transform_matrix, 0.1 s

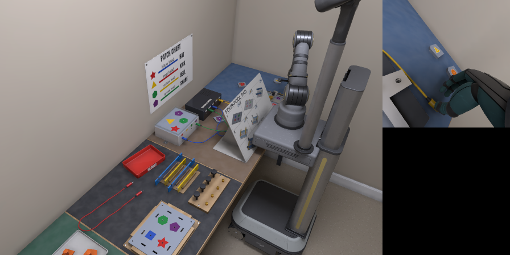R 183 -429 37, 0 -2 -100, 17 -99 2, 20, tips 13 23 104, 20 56 105, 5 56 105. Base. Camera -165 1268 1093, 42 -64 -64, -84 -54 -1
matrix: 0.986 0.167 0.001 0.183 0.167 -0.986 -0.016 -0.429 -0.001 0.016 -1.000 0.037; gripper: 0.020; thumb: 0.013 0.023 0.104; index: 0.020 0.056 0.105; middle: 0.005 0.056 0.105
base: 0.000 0.000 0.000

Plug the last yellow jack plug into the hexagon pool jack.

matrix: 0.986 0.164 -0.005 0.188 0.164 -0.986 -0.003 -0.429 -0.005 0.003 -1.000 0.014; index: 0.020 0.055 0.105
